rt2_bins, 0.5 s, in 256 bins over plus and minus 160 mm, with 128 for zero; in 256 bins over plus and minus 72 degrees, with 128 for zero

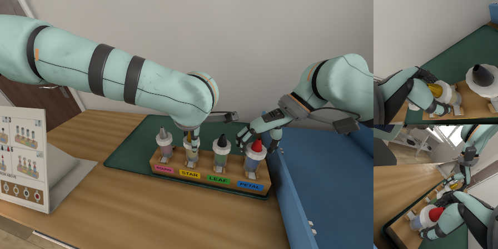R 513 -79 1004, -1 0 -100, -10 100 0, 57, tips 12 4 105, 18 74 106, 3 74 105. L 517 98 1004, -1 -1 -100, -90 -43 1, 57, tips 12 -5 105, 18 -74 105, 3 -74 105. Base. Head 14 21. Camera 221 22 1276, 79 23 -57, 24 -97 -6

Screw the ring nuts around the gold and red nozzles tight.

0 128 128 128 128 128 140 157 128 133 128 128 124 128 128 123 128 127 128 128 128 128 139 116 129 121 127 128 134 128 128 132 128 128 128 128 128 128
